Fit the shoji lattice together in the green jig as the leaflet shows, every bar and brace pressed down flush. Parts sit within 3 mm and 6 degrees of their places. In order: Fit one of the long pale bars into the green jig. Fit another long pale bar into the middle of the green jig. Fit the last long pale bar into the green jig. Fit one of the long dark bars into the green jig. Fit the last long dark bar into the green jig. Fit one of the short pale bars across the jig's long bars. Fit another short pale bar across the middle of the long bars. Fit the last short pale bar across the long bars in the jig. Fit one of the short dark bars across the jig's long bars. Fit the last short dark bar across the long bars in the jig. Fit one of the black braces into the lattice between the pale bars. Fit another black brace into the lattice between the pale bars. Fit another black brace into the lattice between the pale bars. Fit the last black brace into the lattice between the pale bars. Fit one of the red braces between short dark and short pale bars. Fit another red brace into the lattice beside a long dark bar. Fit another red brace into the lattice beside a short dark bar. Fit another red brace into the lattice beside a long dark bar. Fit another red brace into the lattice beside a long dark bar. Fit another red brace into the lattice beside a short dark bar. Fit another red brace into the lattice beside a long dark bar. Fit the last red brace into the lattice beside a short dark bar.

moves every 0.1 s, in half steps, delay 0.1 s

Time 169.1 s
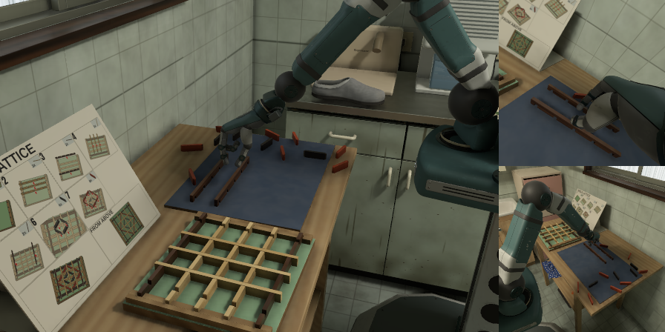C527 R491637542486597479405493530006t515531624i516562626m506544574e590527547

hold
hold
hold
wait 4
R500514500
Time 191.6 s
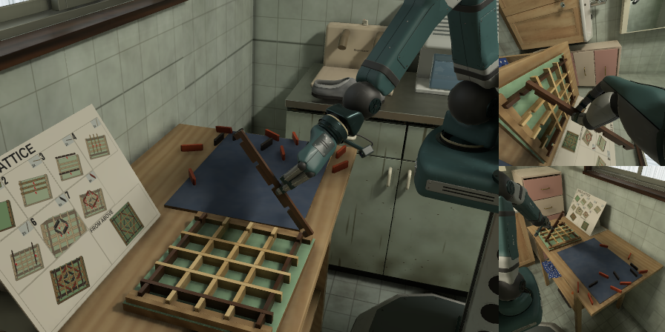C527 R519618472435575513470491405000t516537624i517555625m507545563e612518529

R506500492
hold
hold
hold
Rm499498499
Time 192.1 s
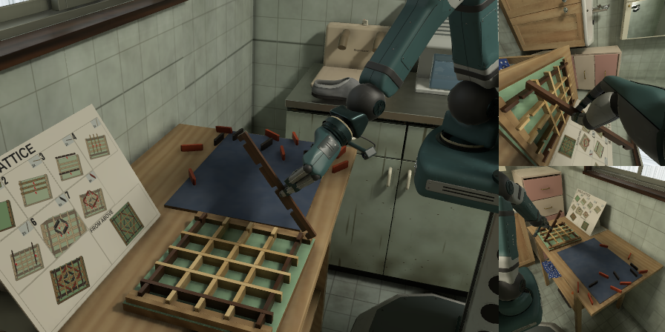C527 R520618470433573512473491404000t516537624i517555625m506543562e613518528

hold
Rm499498500
hold
Rm500499501
Rm500499501
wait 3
R496512502502500497500
R493524502503502492500
R492532501503502492500
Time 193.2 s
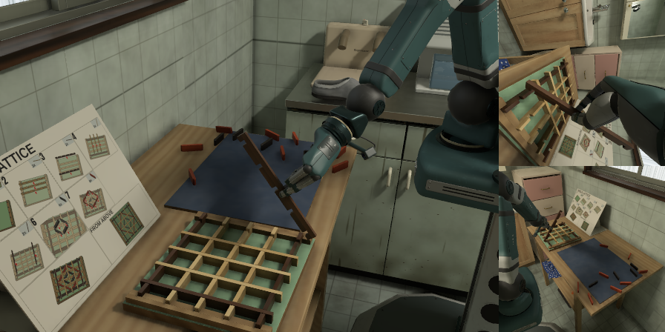C527 R519619470434574513472493404000t516537624i517555625m506542563e611519527

R494534501503502492500
R497530500
R496522502
R488522506502500504500
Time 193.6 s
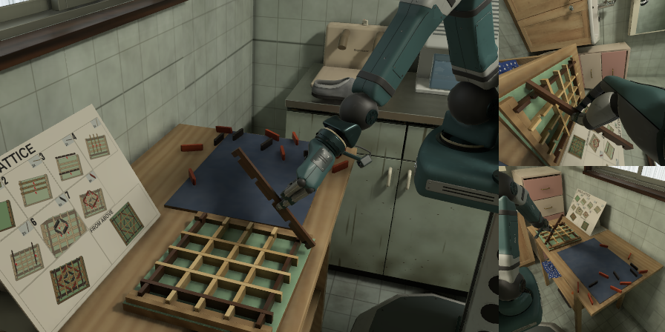C527 R518626470438577515471496404000t516537624i517555625m506542563e607521525

R479524507502500507500
R475526506502500507500
R477524507502500507500
R479524507
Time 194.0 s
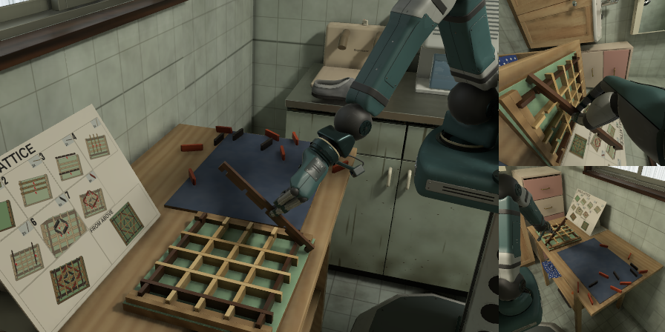C527 R514631472435574516471496404000t516537624i517555625m506542563e601524522

R482526506502500504500
R485526506501500506500
R485528506501500506500
R488530506
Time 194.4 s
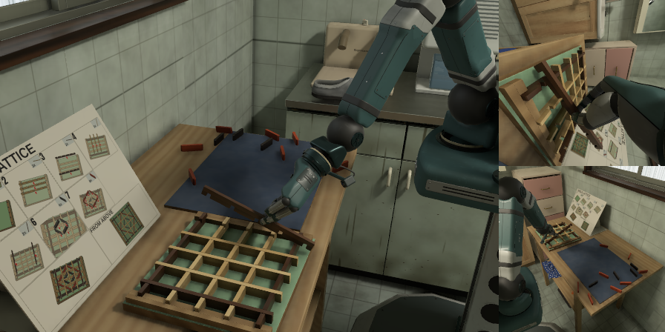C527 R510637473432572517471496404000t516537624i517555625m506542563e596528520

R490528503500500503500
R494520501
R497514500
hold
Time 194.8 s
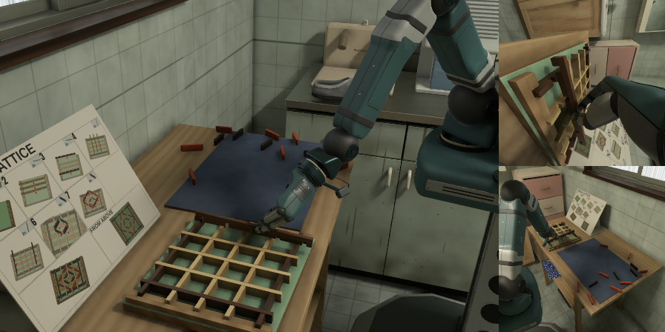C527 R508642473431571518471496404000t516537624i517555625m506542563e592531518

R500500503
R499494504502500501500
R498490506
R493490509500504497500
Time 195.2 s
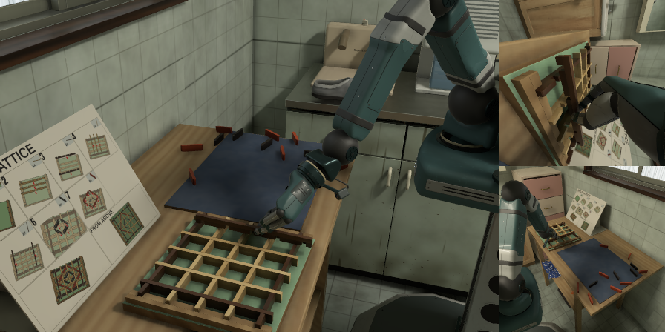C527 R508642474431570518471496404000t516537624i517555625m506542563e592531519

R490494515501506493500
R488498519502506491500
R489500517502506491500
R493500509499504494500
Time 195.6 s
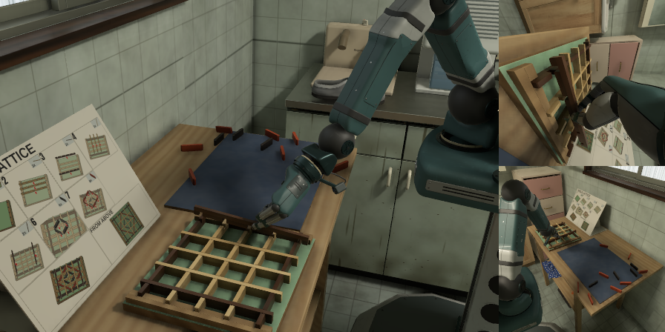C527 R506641477435573520468498405000t516537624i517555625m506542563e593530520

hold
R500500503
R500498503500500500500
hold
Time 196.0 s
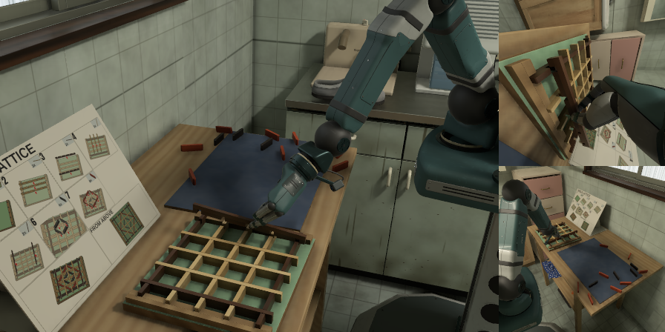C527 R505641478437574522466499406000t516537624i517555625m506542563e593530521

R500500500
hold
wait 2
R500496500
R500494500
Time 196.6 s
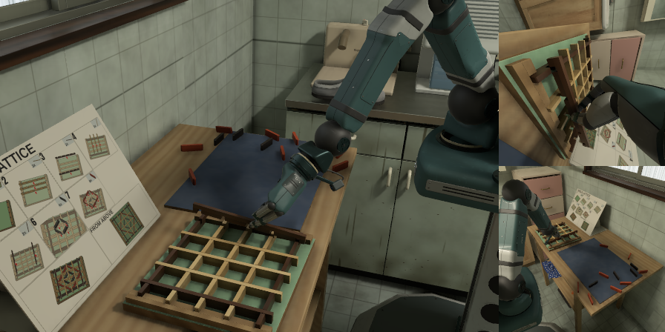C527 R505641478437574522466499406000t516537624i517555625m506542563e593530521

hold
R498500499503498500500
hold
R500502497
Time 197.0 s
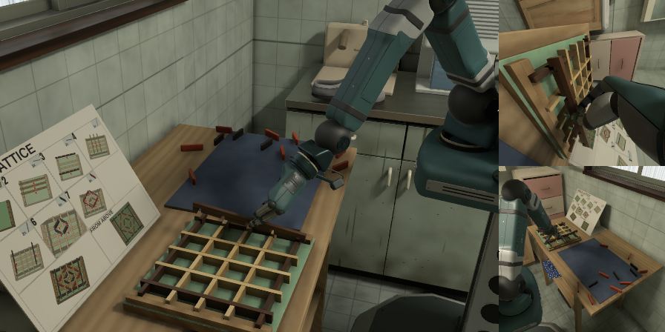C527 R505641478437574522466499406000t516537624i517555625m506542563e593530521

R501504498501500498500
R500508500
R500510500
R500508500
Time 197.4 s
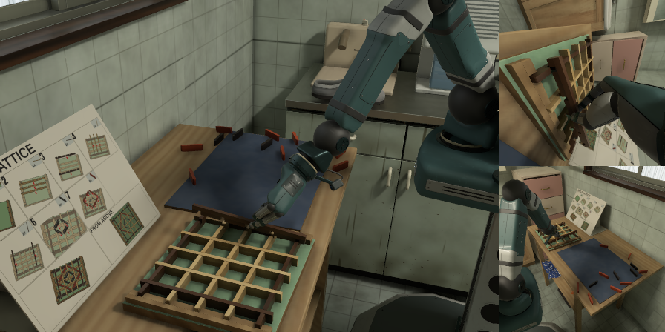C527 R505642478437575522467501406000t516537624i517555625m506542563e592530520

R500504500
R500502500
hold
hold
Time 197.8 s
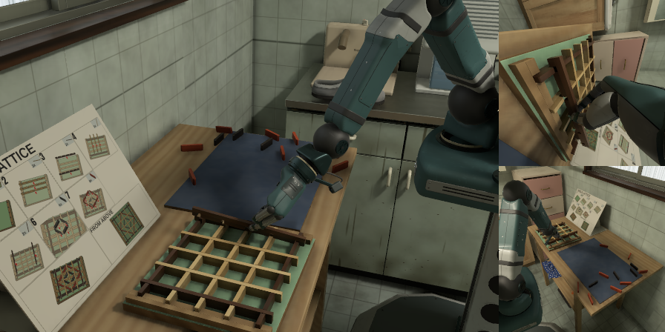C527 R505643478437575522467501406000t516537624i517555625m506542563e592531520

hold
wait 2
R502500501499500502500
hold
R502502501
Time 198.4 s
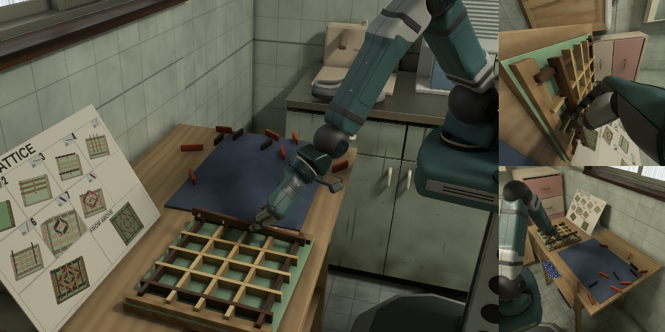C527 R505643478437574522467500406000t516537624i517555625m506542563e592531520

R502506501
R500510500
R500510500
R502506501
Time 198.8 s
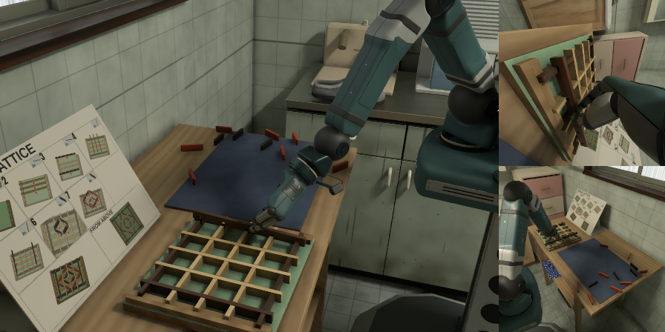C527 R505644478437574522467500406000t516537624i517555625m506542563e591532520

R502502501
hold
hold
hold
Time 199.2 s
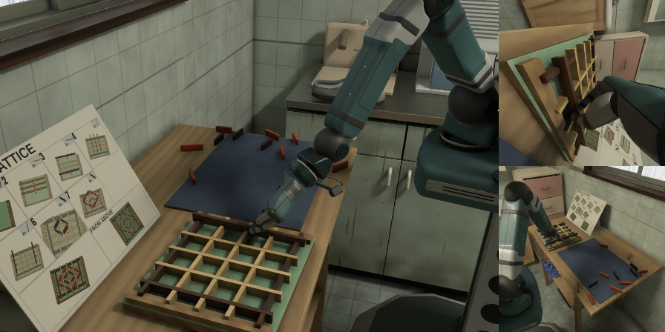C527 R505645478437574522467500406000t516537624i517555625m506542563e590532519

hold
hold
R500498500
R500496500
R502496501500500503500
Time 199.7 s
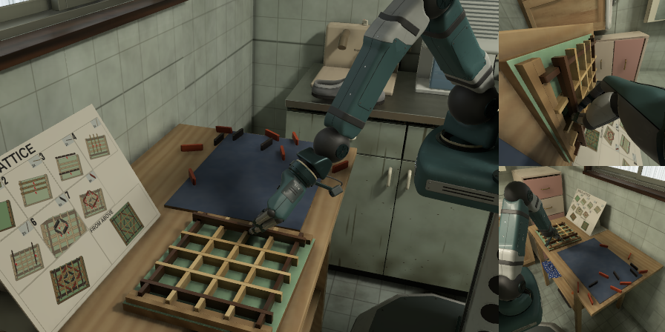C527 R505645478437574522467500406000t516537624i517555625m506542563e590532520

R502498501499498504500
R500502500
R500506500
R500506500
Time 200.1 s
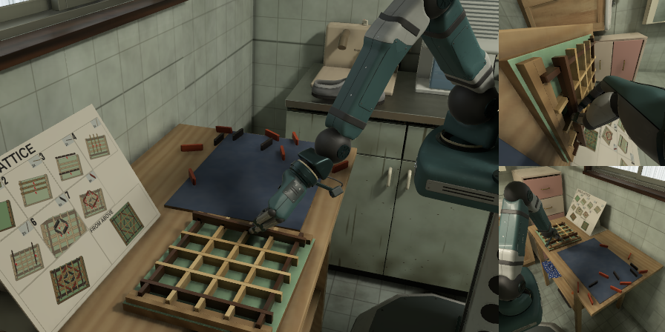C527 R505645478435573522467499405000t516537624i517555625m506542563e590532519

R500504500
R502502501
hold
hold
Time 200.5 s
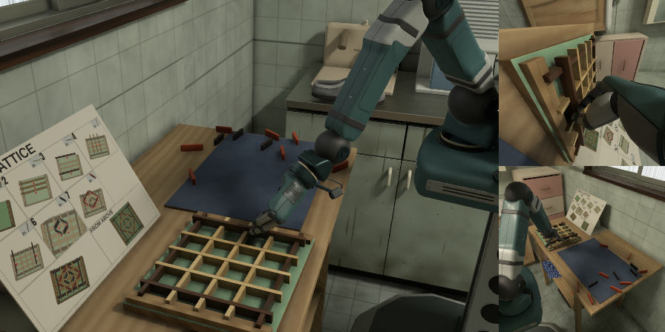C527 R505646478435573522467499405000t516537624i517555625m506542563e590532519

R500500500
hold
hold
R500498500
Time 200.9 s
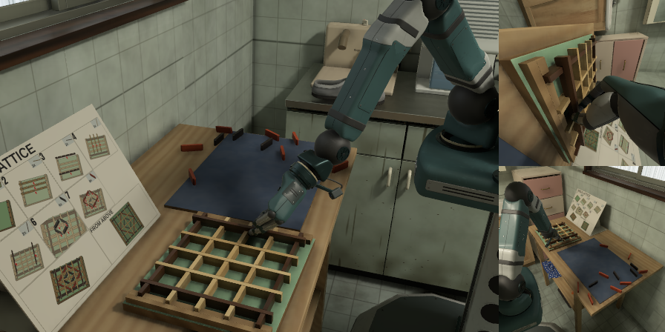C527 R505646478435573522467499405000t516537624i517555625m506542563e590532519

R500494500
R502494501498500503500
R502498501498500506500
R500504500
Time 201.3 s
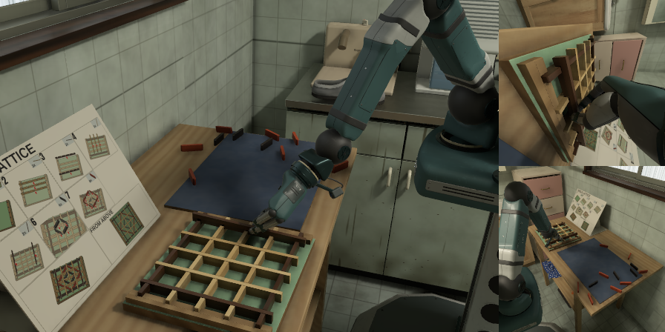C527 R505645478434572521468497405000t516537624i517555625m506542563e590532519

R500506500
R500504500
hold
R500502500
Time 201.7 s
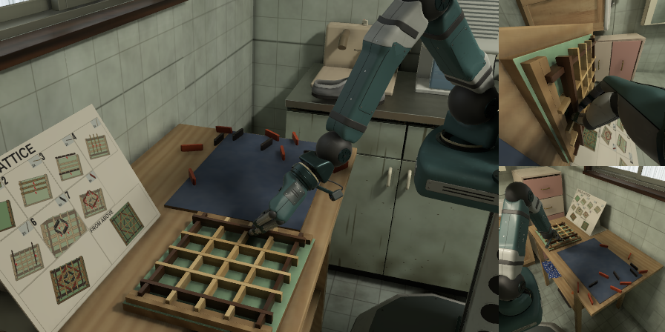C527 R505646478433572521468497405000t516537624i517555625m506542563e590533519

hold
hold
hold
hold
hold
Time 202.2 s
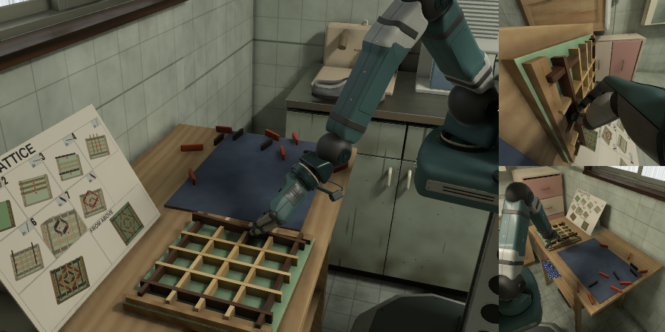C527 R505646478433572521468497405000t516537624i517555625m506542563e589533519

hold
R500502500
R500506500
R499508502
R499510502
hold
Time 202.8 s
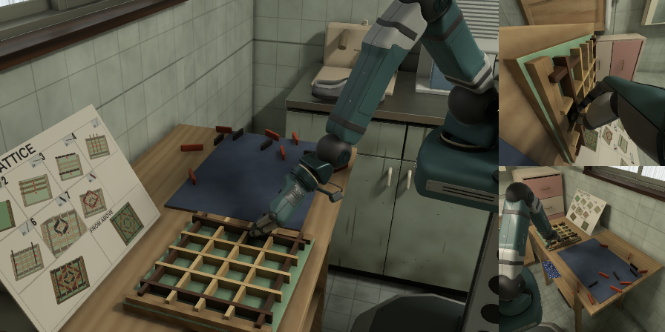C527 R505647478433572521468497405000t516537624i517555625m506542563e588534518

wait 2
Rt501505499i501495499m500499500
Rt499500500i500499500m500500501
Rt500498500i500502500m500501500
Rt500496500i499504500m500501500
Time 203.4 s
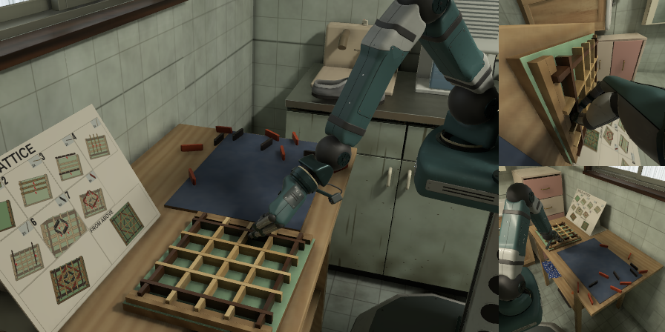C527 R505648478433572521468497405000t516536624i517556626m506541564e588534518

R500500500
hold
Ri500503500m500501504
Rt500499500i500502500m500500504
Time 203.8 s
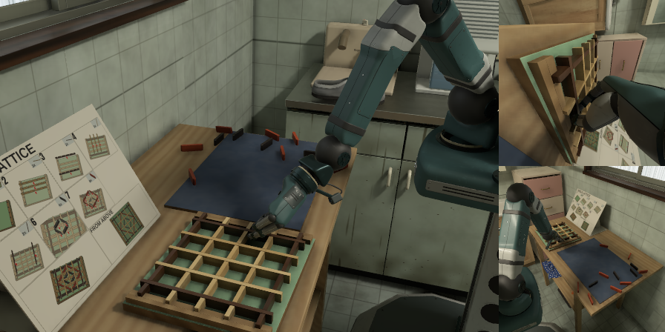C527 R505648478433572521468497405003t516533624i516559626m506542564e588534518

Ri499502500m500501507
hold
R500494500m500500504
R500484500t499499501m500500502
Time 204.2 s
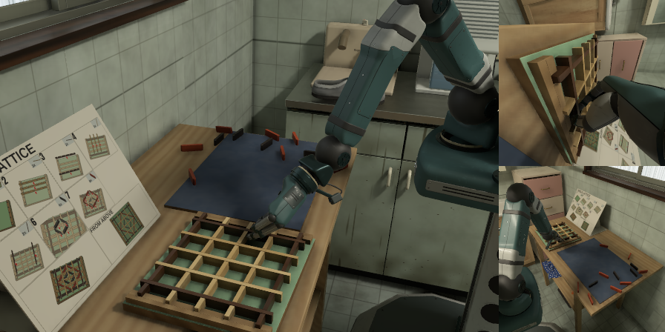C527 R505648478433572521468497405005t516532624i515562626m506543570e588534518

R500468500498500499500m500500502
R500450500497502498500
R498448499493508492500m500501502
R497468498484516485500
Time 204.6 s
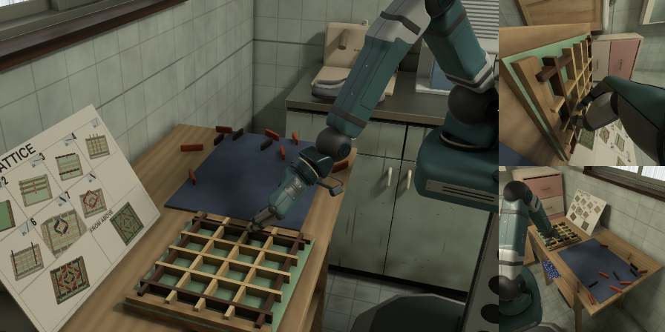C527 R505640478435573521466496406006t515531625i515562626m506543573e594529521

R495486493480520480500
R495496493479522478500
R494496495479524478500
R495498496479524478500
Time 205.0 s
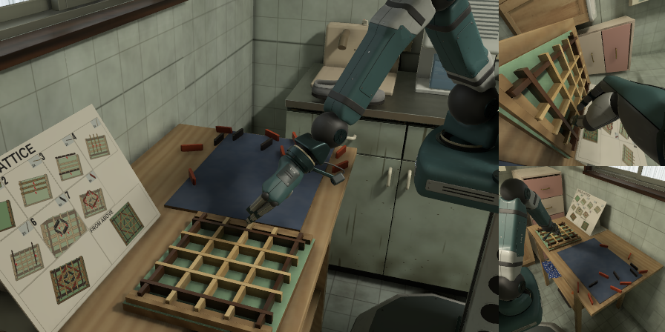C527 R505637476449584518451489413006t515531625i515562626m506543574e594528522

R495498496478524480500
R495500496479524481500
R494498495480524480500
R495498493480526480500
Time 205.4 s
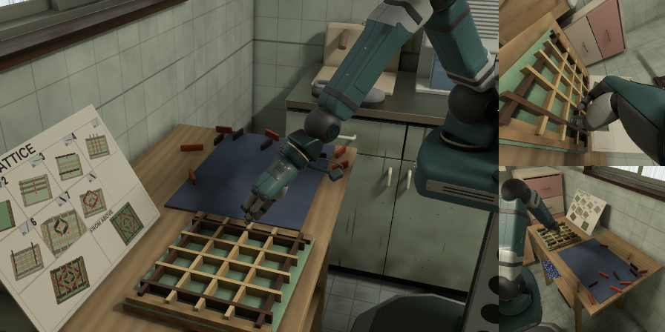C527 R504637475466593511435485426006t515531625i515562626m506543574e593529522

R497498495479526481500
R497498498479526481500
R495498496482526481500
R495500496482526481500
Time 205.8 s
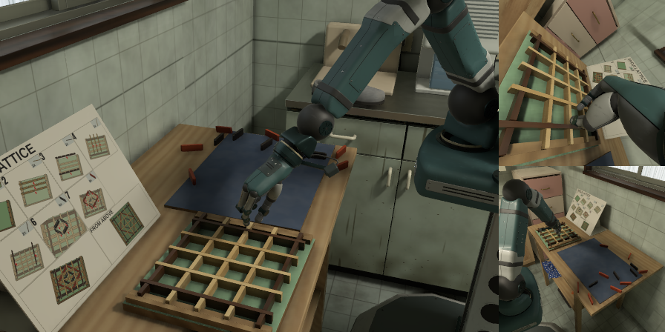C527 R504637474481598502419486443006t515531625i515562626m506543574e592530522

R495500496481526482500
R495500496482526484500
R497500498486522486500
R498500499490516490500
